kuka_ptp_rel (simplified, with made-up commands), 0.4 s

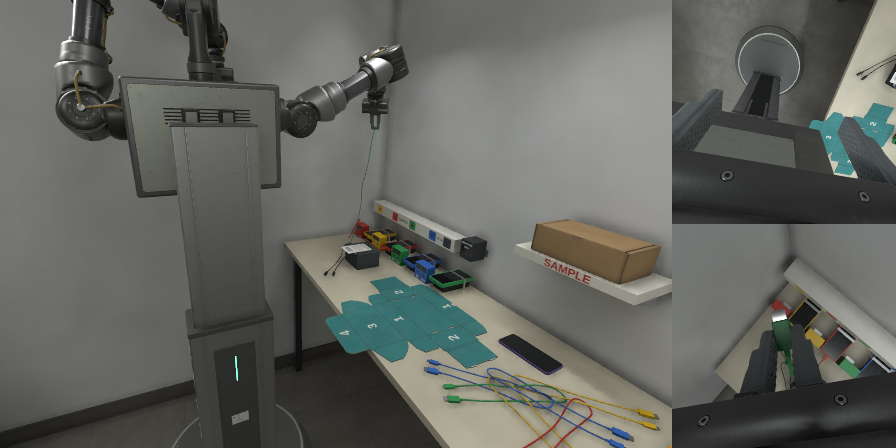R joints 3 117 -3 82 -70 12 126, 419 -756 579, 37 -29 -88, -62 -78 0, 15. L joints 162 -3 -103 112 -31 57 -130, 260 -58 639, 0 0 -100, 0 -100 0, 110. Torso joints 913. Base. Camera -950 96 653, 85 -42 -32, -43 -90 3

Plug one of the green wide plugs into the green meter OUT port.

R: PTP_REL {A1 -3.92, A2 8.43, A3 3.20, A4 -11.17, A5 -1.79, A6 8.41, A7 -4.37}
R: GRIP(0.2)
